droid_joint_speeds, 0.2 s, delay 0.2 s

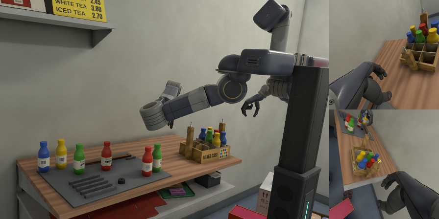R joints 92 63 -59 84 89 -93 -54, 390 -481 249, 0 0 -100, 78 63 0, 38, tips 15 21 124, 24 73 125, 7 73 125, -9 40 66, -21 39 60. L joints 41 66 -79 100 57 -67 16, 514 77 216, 0 -1 -100, -79 61 -1, 41, tips 15 -19 124, 23 -75 125, 6 -74 125, -10 -40 66, -22 -39 60. Torso joints 700. Base. Camera -504 1070 564, 72 -67 -19, -67 -74 8

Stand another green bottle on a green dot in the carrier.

[0.00, 0.01, 0.00, 0.00, 0.00, 0.00, 0.01, 0.61, 0.000, 0.000, 0.000, 0.000, 0.000, 0.000, 0.000, 0.000, 0.000, 0.000, 0.000, 0.000, 0.000, 0.000, 0.000, 0.92, -0.19, -0.26, 0.32, 0.11, 0.12, -0.46, 0.57, 0.000, 0.000, 0.000, 0.000, 0.000, 0.000, 0.000, 0.000, 0.000, 0.000, 0.000, 0.000, 0.000, 0.000, 0.000, -0.004, 0.000, 0.000, 0.00]
